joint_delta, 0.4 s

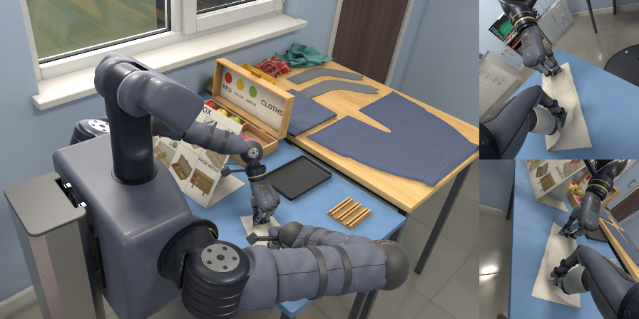R joints 83 25 -122 103 -143 28 -124, 464 0 28, 1 1 -100, 55 83 1, 0, tips 13 39 125, 24 47 125, 6 50 125, -10 43 56, -22 41 51. L joints 65 38 -88 78 108 -56 -70, 523 135 30, 0 4 -100, 12 99 4, 0, tips 14 -38 125, 24 -47 124, 7 -48 125, -10 -43 56, -22 -42 51. Torso joints 699. Base. Camera -243 -606 1061, 53 60 -60, 78 -63 7

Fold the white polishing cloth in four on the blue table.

R491499497488540461416500t507538480i494484492m499483490r500500500l501499501 L499515485530471529549500t506463481i493516492m497518489r500500500l501501501 B500500500
